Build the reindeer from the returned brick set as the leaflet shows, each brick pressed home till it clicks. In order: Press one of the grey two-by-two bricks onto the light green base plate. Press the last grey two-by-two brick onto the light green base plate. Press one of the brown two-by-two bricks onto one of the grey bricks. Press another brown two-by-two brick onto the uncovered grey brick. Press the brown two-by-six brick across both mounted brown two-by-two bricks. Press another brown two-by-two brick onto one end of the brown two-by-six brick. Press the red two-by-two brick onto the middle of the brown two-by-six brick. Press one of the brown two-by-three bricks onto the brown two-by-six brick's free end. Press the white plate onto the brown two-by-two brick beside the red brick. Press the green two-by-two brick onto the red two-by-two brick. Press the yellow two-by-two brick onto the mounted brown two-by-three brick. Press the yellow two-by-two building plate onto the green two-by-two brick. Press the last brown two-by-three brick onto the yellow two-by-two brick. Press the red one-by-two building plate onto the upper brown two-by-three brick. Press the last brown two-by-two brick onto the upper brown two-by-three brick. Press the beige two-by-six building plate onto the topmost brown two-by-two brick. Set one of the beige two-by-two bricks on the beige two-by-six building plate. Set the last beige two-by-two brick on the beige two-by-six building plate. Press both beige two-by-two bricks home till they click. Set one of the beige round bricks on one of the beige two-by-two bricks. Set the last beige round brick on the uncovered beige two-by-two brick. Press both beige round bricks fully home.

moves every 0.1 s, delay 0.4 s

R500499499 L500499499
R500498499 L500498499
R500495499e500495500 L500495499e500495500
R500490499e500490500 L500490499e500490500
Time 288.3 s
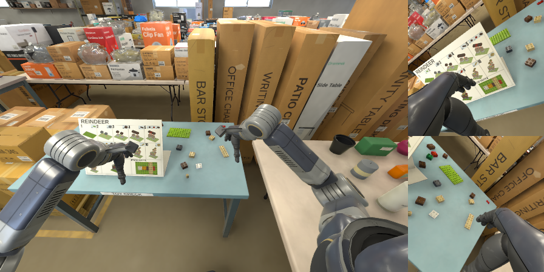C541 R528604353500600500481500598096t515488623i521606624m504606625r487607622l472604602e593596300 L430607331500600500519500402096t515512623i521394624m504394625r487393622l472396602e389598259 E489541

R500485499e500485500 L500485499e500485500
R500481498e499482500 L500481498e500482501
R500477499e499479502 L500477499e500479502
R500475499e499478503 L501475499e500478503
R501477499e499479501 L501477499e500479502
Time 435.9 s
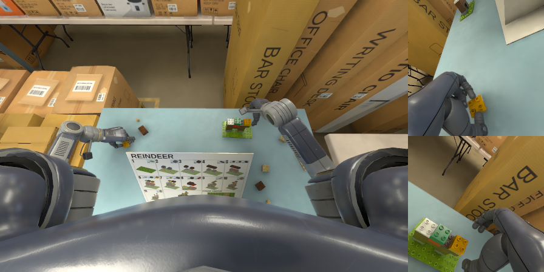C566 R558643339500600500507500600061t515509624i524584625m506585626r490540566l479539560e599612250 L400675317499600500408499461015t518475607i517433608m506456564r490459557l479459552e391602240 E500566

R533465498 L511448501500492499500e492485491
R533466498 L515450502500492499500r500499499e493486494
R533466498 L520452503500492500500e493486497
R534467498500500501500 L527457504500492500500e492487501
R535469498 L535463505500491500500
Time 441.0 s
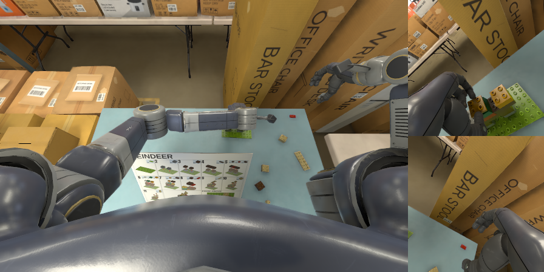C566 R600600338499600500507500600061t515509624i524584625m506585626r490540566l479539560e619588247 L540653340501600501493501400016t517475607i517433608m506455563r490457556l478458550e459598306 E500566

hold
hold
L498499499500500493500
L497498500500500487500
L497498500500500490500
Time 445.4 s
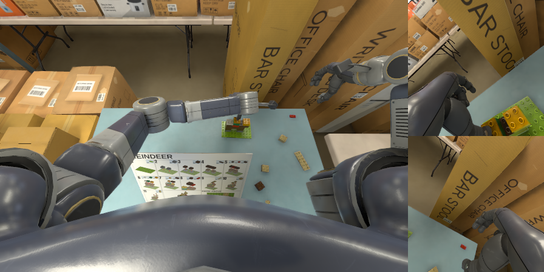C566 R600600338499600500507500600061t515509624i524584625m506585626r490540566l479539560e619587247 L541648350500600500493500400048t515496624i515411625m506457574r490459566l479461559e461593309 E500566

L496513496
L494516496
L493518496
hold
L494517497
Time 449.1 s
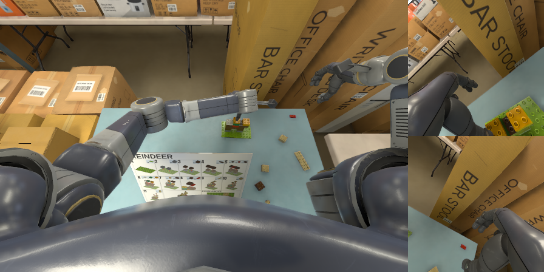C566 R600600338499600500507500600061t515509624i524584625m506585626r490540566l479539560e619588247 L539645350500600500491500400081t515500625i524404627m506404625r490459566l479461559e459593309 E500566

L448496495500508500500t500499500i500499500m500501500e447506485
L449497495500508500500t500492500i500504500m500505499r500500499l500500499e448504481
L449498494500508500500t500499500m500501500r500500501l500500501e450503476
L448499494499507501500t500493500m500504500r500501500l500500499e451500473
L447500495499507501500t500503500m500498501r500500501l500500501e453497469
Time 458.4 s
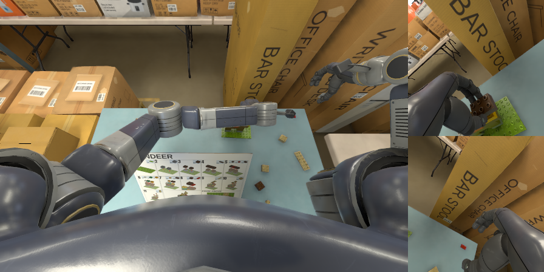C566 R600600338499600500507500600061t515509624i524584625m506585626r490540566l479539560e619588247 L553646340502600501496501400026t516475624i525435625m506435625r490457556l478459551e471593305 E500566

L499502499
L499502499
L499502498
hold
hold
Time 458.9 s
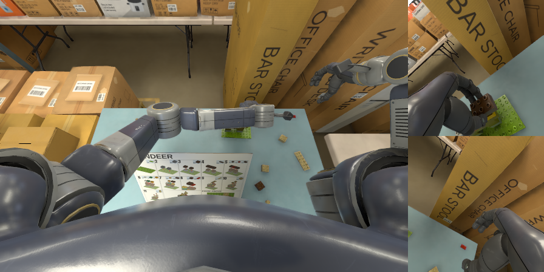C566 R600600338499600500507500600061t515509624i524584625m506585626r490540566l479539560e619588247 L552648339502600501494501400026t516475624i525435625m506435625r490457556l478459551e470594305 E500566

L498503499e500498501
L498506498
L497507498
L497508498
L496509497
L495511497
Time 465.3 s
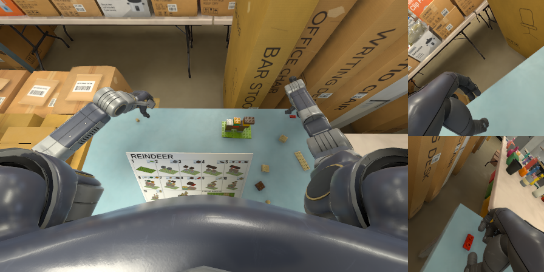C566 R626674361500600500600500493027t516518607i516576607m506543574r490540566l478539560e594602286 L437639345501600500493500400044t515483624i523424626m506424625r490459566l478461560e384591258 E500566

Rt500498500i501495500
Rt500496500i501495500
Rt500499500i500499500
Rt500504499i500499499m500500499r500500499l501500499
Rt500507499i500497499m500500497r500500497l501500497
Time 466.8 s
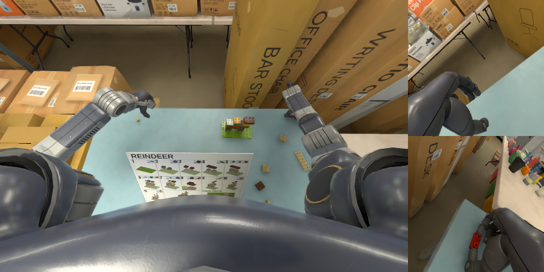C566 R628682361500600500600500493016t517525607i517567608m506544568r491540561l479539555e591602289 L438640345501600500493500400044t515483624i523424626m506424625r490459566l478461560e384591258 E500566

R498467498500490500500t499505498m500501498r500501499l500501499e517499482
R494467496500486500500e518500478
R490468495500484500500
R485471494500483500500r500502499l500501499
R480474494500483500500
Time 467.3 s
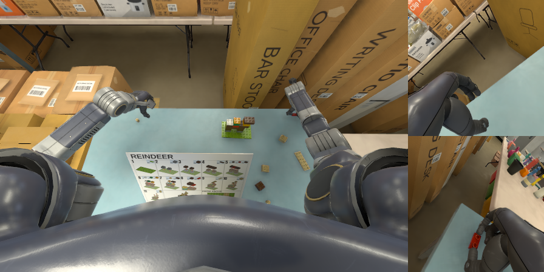C566 R628674361500600500600500495016t517525607i517567608m506544565r490541557l479540552e594603285 L437640345501600500493500400044t515483624i523424626m506424625r490459566l478461560e384591257 E500566

R475479492500483500500
R472483490500482500500e505505480
R470486489500482501500e504504482
R470487489500483501500e502504484
R470488490500483500500e500503485
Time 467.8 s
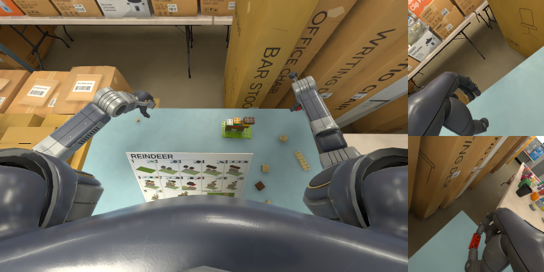C566 R621658358501600500597499525016t517525607i517567608m506545563r490543556l478542551e601605272 L437640345501600500493500400044t515483624i523424626m506424625r490459566l478461560e384591258 E500566

R469489489500483500500e500503486
R469489489499483500500
R470490489499482501500
R469491489500482501500
R469492489500483500500e502499491
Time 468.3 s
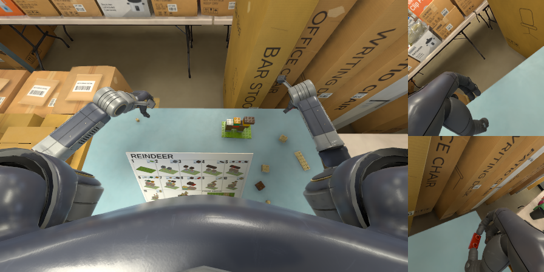C566 R605650353501600500583499556016t517525607i517567608m506545563r490543556l478542551e603607261 L437640345501600500493500400044t515483624i523424626m506424625r490459566l478461560e384591258 E500566

R469493489500483500500e504497493
R469493489500483500500e504498494
R468494489500483501500e503498495
R468494489500483501500
R469496488499483500500
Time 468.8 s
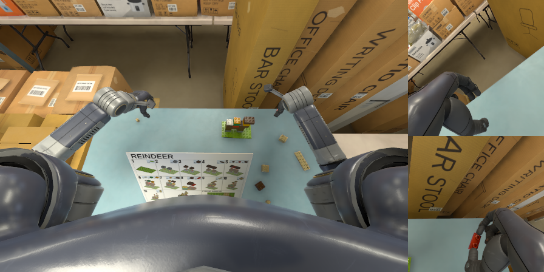C566 R589645348501600500562499579016t517525607i517567608m506545563r490543556l478542551e603608255 L438640345501600500493500400044t515483624i523424626m506424625r490459566l478461560e384591258 E500566

R469499489499483500500
R472505490500484501500
R478511492500485501500
R487513495500488500500
R494512497500492500500e505496497
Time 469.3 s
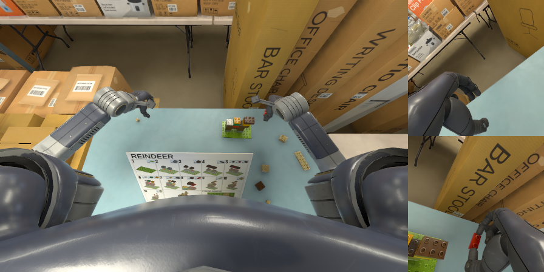C566 R570641341501600500529500596016t517525607i517567608m506545563r490543556l478542551e605607252 L438640345501600500493500400044t515483624i523424626m506424625r490459566l478461560e384591258 E500566

R498508498
hold
hold
hold
hold
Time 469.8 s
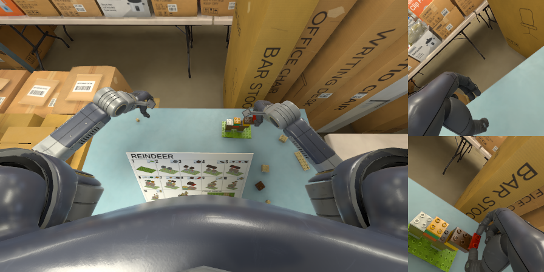C566 R559647338501600500505500600016t517525607i517567608m506545563r490543556l478542551e606606250 L438640345501600500493500400044t515483624i523424626m506424625r490459566l478461560e384591258 E500566

R501499499
R502499499
hold
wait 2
R500502502499500500500
R500504503497501501500
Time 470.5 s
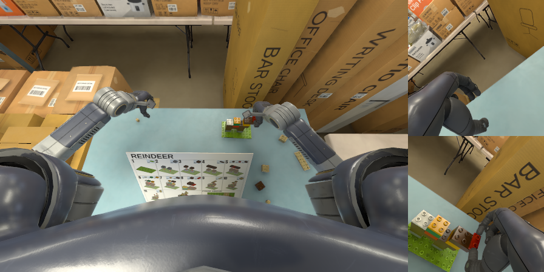C566 R559648338500600500504500600016t517525607i517567608m506545563r490543556l478542551e606606250 L438640345501600500493500400044t515483624i523424626m506424625r490459566l478461560e384591258 E500566

R500504502
R500503500
R500502499
R500502499
R500503499
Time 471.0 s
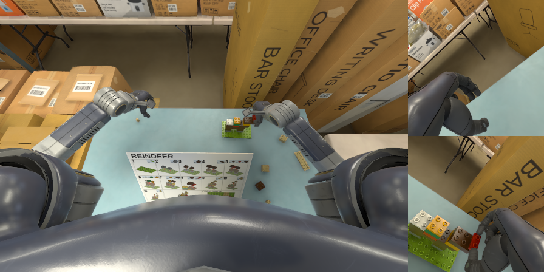C566 R560649339500600497505503600016t517525607i517567608m506545563r490543556l478542551e606606251 L438640345501600500493500400044t515483624i523424626m506424625r490459566l478461560e384591258 E500566

R500503499
hold
hold
R499500498500501500500
R499498497500502501500
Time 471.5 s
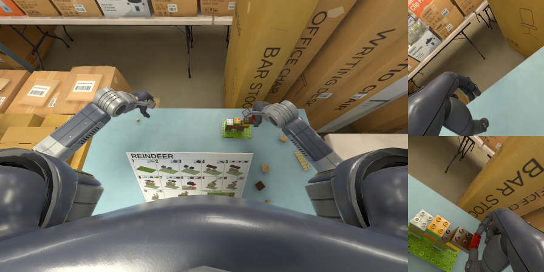C566 R559650340500600497505503600016t516525607i517567608m506545563r490543556l478542551e606606252 L438640345501600500493500400044t515483624i523424626m506424625r490459566l478461560e384591258 E500566

R499498498500502501500
hold
R500501499
R500502499
R500502499
R500502498
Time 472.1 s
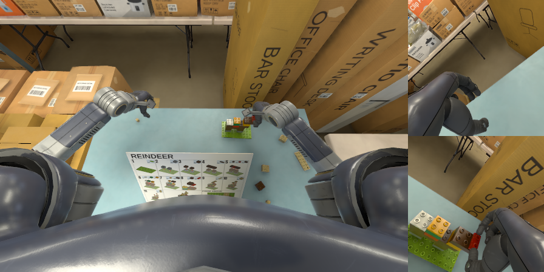C566 R559649339499600497508503600016t517525607i517567608m506545563r490543556l478542551e605607251 L438640345501600500493500400044t515483624i523424626m506424625r490459566l478461560e384591258 E500566

hold
R500501499
hold
hold
Rt499503498i501494497
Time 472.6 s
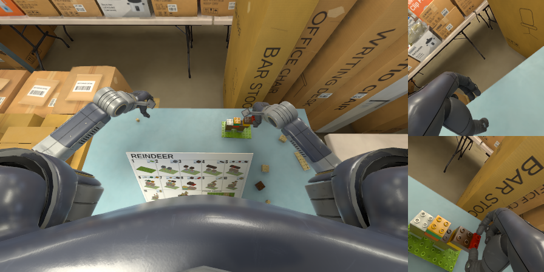C566 R559650339499600497508503600016t517525607i517567608m506545563r490543556l478542551e605607251 L437640345501600500493500400044t515483624i523424626m506424625r490459566l478461560e384591258 E500566

Rt500501499i501498499
Rt500499500i500501500
Rt500497500i500502500
Rt499496501i499504500
Rt499495500i499505500
Rt498490504i498512503m500499505r500498504l500498504
Rt498487511i498518515m500500506l500499503
Rt500485515i499513515m500500506r500498507l501498506
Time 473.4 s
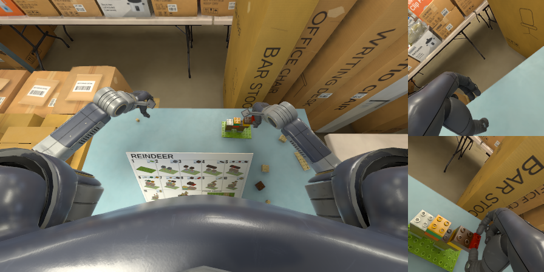C566 R559650339499600497508503600018t516524607i517568608m506545563r490543556l478542551e605607251 L438640345501600500493500400044t515483624i523424626m506424625r490459566l478461560e384591258 E500566

Rt500490512m500500506r500500504
Ri501502503m500499505r500500502l500500503
Ri500502501r500500502l500500502
Rm500500502l500500502
Rr500500502l501499502
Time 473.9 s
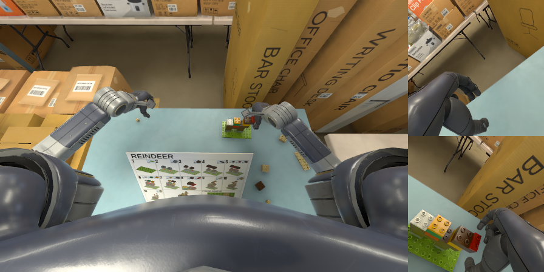C566 R559650339499600497508503600043t514508618i515588622m506544569r490541560l478540554e605607251 L438640345501600500493500400044t515483624i523424626m506424625r490459566l478461560e384591258 E500566

Rr500500502
hold
R500498499r500499501
R500492499
R500484499
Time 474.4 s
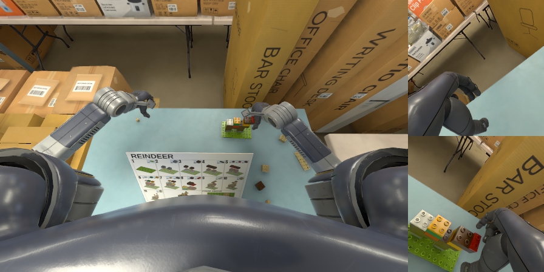C566 R559650339499600497508503600048t515504624i515590624m506543574r490541564l479539559e605607251 L438640345501600500493500400044t515483624i523424626m506424625r490459566l478461560e384591258 E500566

R500478502
R501478507501500500500
R502487516502500499500
R502497522e501495521
R502503520501500500500e501496517
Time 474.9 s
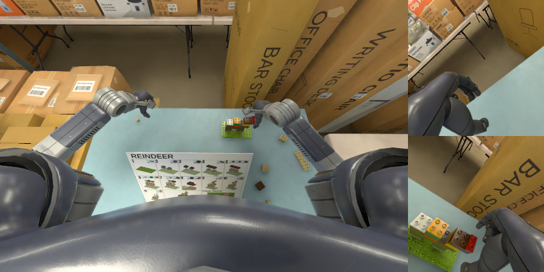C566 R559646339499600497508503600048t515504624i515590624m506544574r490540566l479539559e605607251 L438640345501600500493500400044t515483624i523424626m506424625r490459566l478461560e384591258 E500566

R502504514502500500500
R501504507
R500504501
R499506499
R498507498
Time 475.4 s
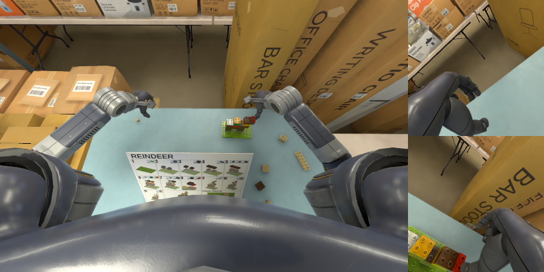C566 R560642348500600499508501600048t515504624i515590624m506544574r490540566l479539559e606604260 L438640345501600500493500400044t515483624i523424626m506424625r490459566l478461560e384591258 E500566

R498505498
R498504499
Rt500499500
Rt501500500
R501500499
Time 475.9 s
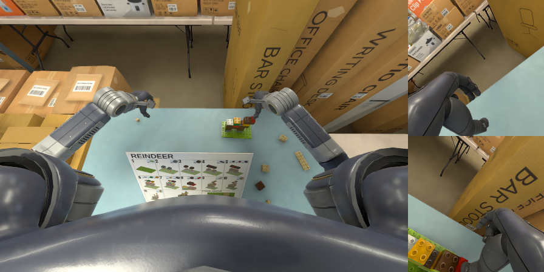C566 R560645350500600500508500600048t514504624i515590624m506544574r490540566l479539559e605605261 L437639345501600500493500400044t515483624i523424626m506424625r490459566l478461560e384591258 E500566

R503498499
R503498499t502500500
R501498499t502500500
hold
hold
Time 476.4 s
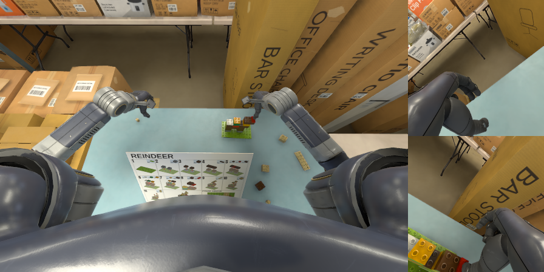C566 R560645350500600500507500600048t513504624i515590624m506544574r490540566l479539559e605605261 L438640345501600500493500400044t515483624i523424626m506424625r490459566l478461560e384591258 E500566

R500495499t501501499i500497496
R500492499t501507493i501488483
R500491499t501512484i501489484
R500492499t500510485i500495490
R500495500t499502492i500498497
Rt499499499i500501499
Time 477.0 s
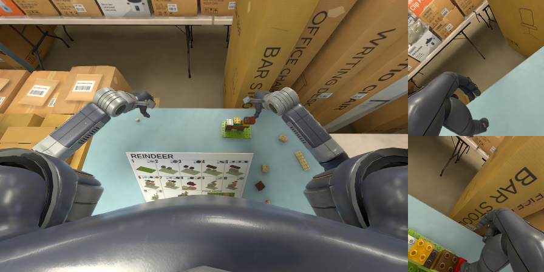C566 R560644350500600500508500600047t515504624i515589624m506544574r490540566l479539559e605605261 L438639345501600500493500400044t515483624i523424626m506424625r490459566l478461560e384591258 E500566

Rt500503501i501496498m500500499r500500499l500500499
Rt500503498i500499500m500500501r500500501l500500501
Rt500505499i500495499m500500499r500500499l500500499 B500500499
Rt500509497i501491497m500500497r500500497l500500498 B497502492
Rt501499499i500501500m501500500r499500500l501500500 B493505478
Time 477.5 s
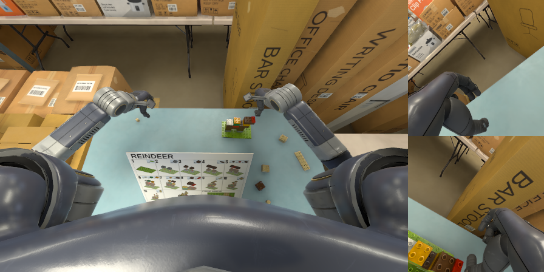C566 R560640350500600500508500600031t516515609i516577608m506544574r490540566l479539559e606604262 L438639345501600500493500400044t515483624i523424626m506424625r490459566l478461560e384591258 E500566

Rm500500501r500500501l500500501 B488508461
Rt500495500 B483510448
B480513439
B479514434
B479515432
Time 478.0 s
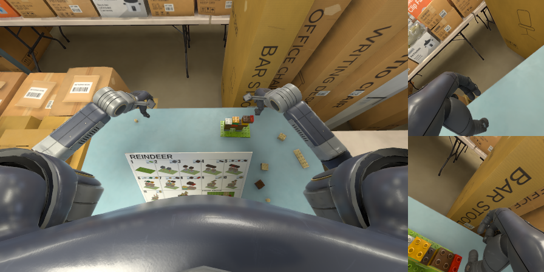C566 R560641350500600500508500600020t516522607i517570606m506544572r490540564l479539558e606604261 L437640345501600500493500400044t515483624i523424626m506424625r490459566l478461560e384591257 E500566

R499500500 B480514435
B482512441
B485510451
B488508464
B493504479
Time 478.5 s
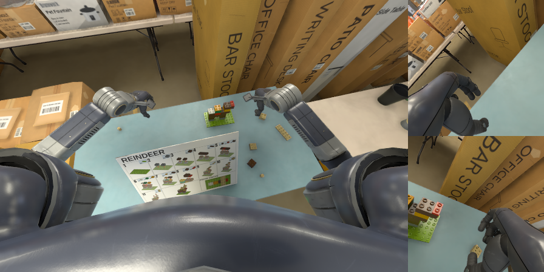C566 R560640350500600500508500600027t516517607i516576607m506544574r490540566l478539559e606604262 L437639345501600500493500400044t515483624i523424626m506424625r490459566l478461560e384591258 E500566

hold
hold
B500500500
Rt501499502i500503504m500500502
Rt502493511i501511513m499502518
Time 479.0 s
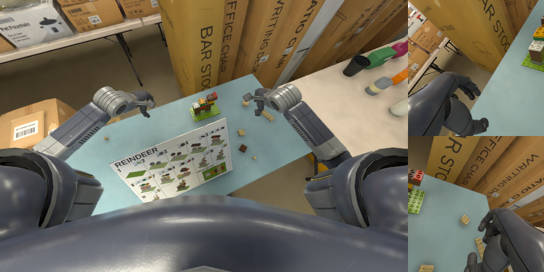C566 R560640350500600501508499600027t516517607i516576607m506544574r490540566l478539559e606604263 L438639346501600500493500400044t515483624i523424626m506424625r490459566l478461560e385591259 E500566

Rt503483516i503521517m499521540
Rt497475513i507525511m500544545
Rt499478506i505514504m501554532
Rt498487501i504504501
Ri502502500m501523502
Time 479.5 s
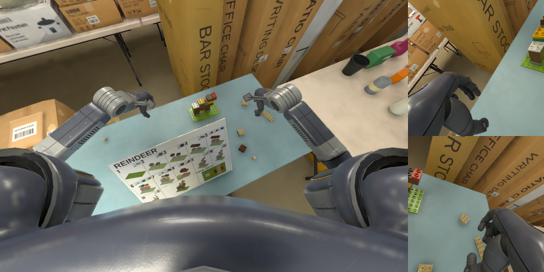C566 R560641350500600500508500600031t517516610i516580613m506543579r490540566l478539559e606604262 L437639345501600500493500400044t515483624i523424626m506424625r490459566l478461560e384591258 E500566

Rt499498499m500511499
hold
R500496499500499500500t499511502i500492501m500493500
R500487500500496500500t500518502i500488501m500488500
R498478505500492500500i500488500m500488500
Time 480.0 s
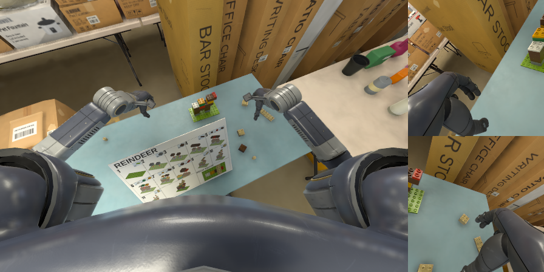C566 R560641350500600500508500600096t516489623i523603625m506598626r490540566l478539559e606604262 L438640345501600500493500400044t515483624i523424626m506424625r490459566l478461560e384591258 E500566

R494473516500488500500t500511500i500490500m500489500
R489476513500485500500t500499500i501500500m500498500
R486486489500483500500t500511499i500493500m500492499r500500499l501500499e509489500
R486495464501483500500t500503500i500496500m500495500r500500501l501500500e510498477
R490499451501483501500i500497500e509502463
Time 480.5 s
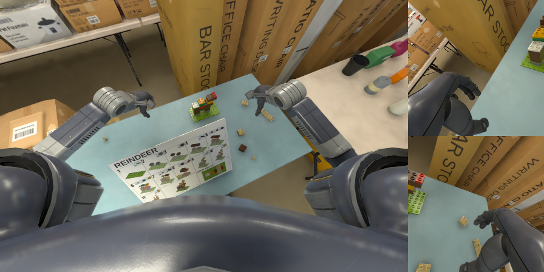C566 R560635351500600500501500600076t515503625i523593626m506595625r490540566l478539559e608601264 L438639345501600500493500400044t515483624i523424626m506424625r490459566l478461560e384591258 E500566

R493502447500483501500t500504500i500498500m500497500r500500501e508500457
R494506448499483500500t500499500m500499500
R495513452499482500500
R496525458499482500500
R497536466499483500500
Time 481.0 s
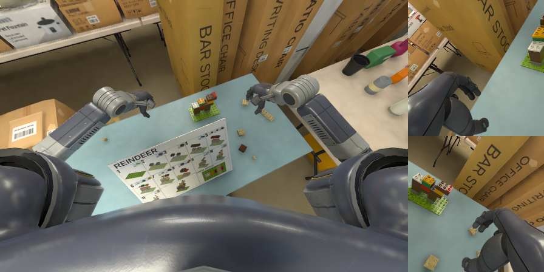C566 R553629342500600501470499595060t515510625i524586626m506585625r490540566l479539559e613597260 L438639345501600500493500400044t515483624i523424626m506424625r490459566l478461560e384591258 E500566

R498544476500483500500e507485484
R499547485500483500500e514478505
R500546491500484500500e512483516
R501542495500486500500e506493518
R500538496500487500500e502499518
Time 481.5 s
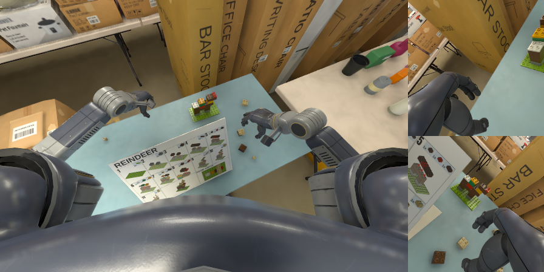C566 R550640318500600500440500580060t515510625i524584626m506584625r490540566l479539559e615594236 L438639345501600500493500400044t515483624i523424626m506424625r490459566l478461560e384591258 E500566

R500529497500490500500e500501516
R500514498500495500500
hold
hold
hold
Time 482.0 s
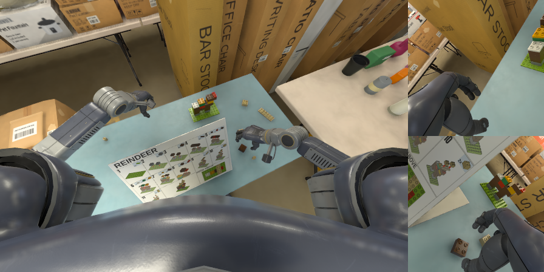C566 R550664313500600500419500559060t515510625i524584626m506584625r490540566l479539559e619588243 L437640345501600500493500400044t515483624i523424626m506424625r490459566l478461560e384591258 E500566

hold
R499507500500499501500t500504500i500496500m500495500
R499515500
R499517499i500495500m500495500
R500514499t500504500i500495500m500495500
R500507499t500504500i500495500m500495500
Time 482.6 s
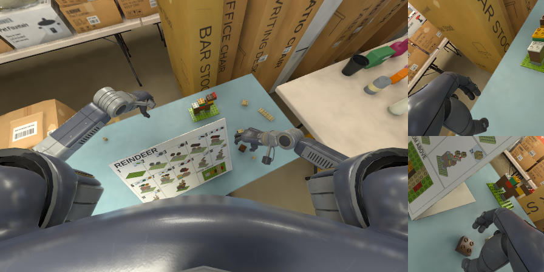C566 R550668313500600500417500556060t515510625i524584626m506584625r490540566l479539559e619588245 L438640345501600500493500400044t515483624i523424626m506424625r490459566l478461560e384592258 E500566

Rt500504500i500495500m500495500
R500500499t500504500i500494500m500495500
Rt500504500i500494500m500495500
Rt500505500i500494500m500495500
Rt500505500i500494500m500495500
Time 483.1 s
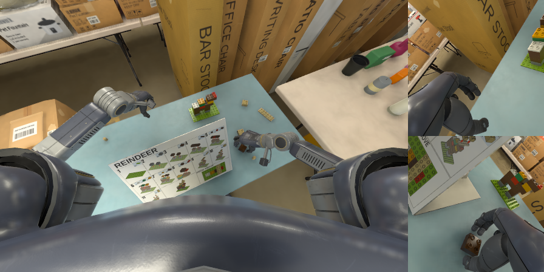C566 R550675313499600500416500555047t515515625i524577626m506576625r490540566l479539559e617591246 L437640345501600500493500400044t515483624i523424626m506424625r490459566l478461560e384592258 E500566

Rt500505500i500494500m500495500
Rt500505500i500494500m500495500
Rt500501500i500499500m500495500
Rt501513497i499494498m500495498r500500499l500500499
Rt502526492i498488496m500491496r500500497l500500498
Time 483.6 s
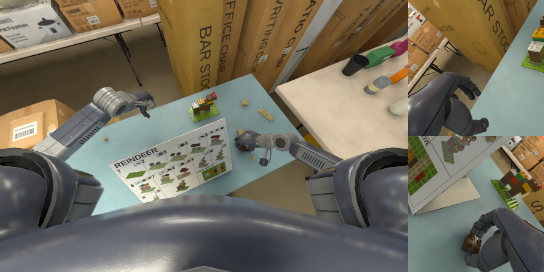C566 R550676313499600500416500555034t515521625i524569626m506570625r490540566l479539559e617591246 L438640345501600500493500400044t515483624i523424626m506424625r490459566l478461560e384592258 E500566

Rt503535487i498483494m500486493l500500497
Rr500500497
Rt503533488i498482494m499484493r500500497l501500497
R500498499r500500497
R500490499r500500497l501501498
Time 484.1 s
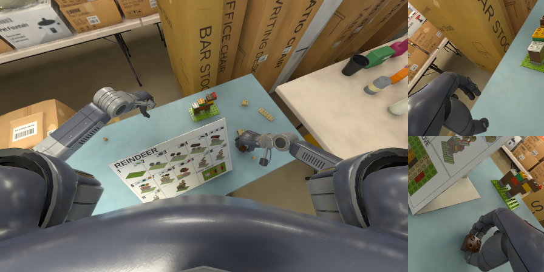C566 R550675313499600500416500555028t516523625i524565626m506565626r490540566l479539559e617591246 L438640345501600500493500400044t515483624i523424626m506424625r490459566l478461560e384592258 E500566

R500479500r500500497l500500498
R499468501500502500500
R497459503500506500500r499501498l500500498
R491457512500508500500
R485459521500509500500
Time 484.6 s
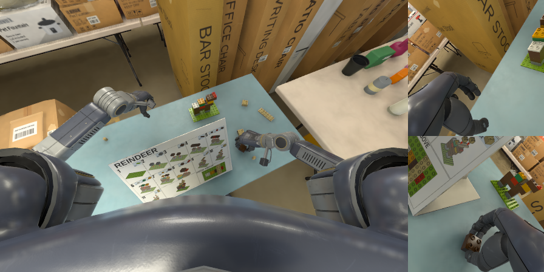C566 R550674313499600500416500555026t515525625i524565626m506566625r491540560l480539555e618591246 L437640345501600500493500400044t515483624i523424626m506424625r490459566l478461560e384592258 E500566

R479467529500510500500t504533487r500501499l500501499
R475475535500510500500
R472479538500510501500
R472481539500511501500r500501499l500501499
R472484539501511500500
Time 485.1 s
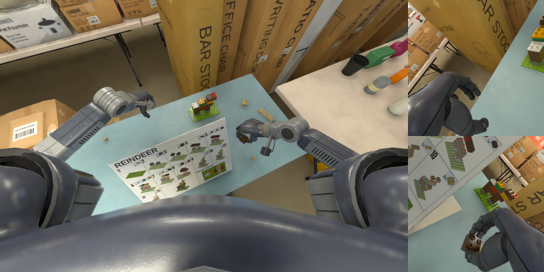C566 R547655317499600500422500562026t515525625i524565626m506566625r490540558l479540552e619588247 L437640345501600500493500400044t515483624i523424626m506424625r490459566l478461560e384592258 E500566

R471485539501510500500
R471487539501510501500t504533488r499502499l500501500e475499548
R472488540501510500500
R471490541501510500500
R471493540501510501500
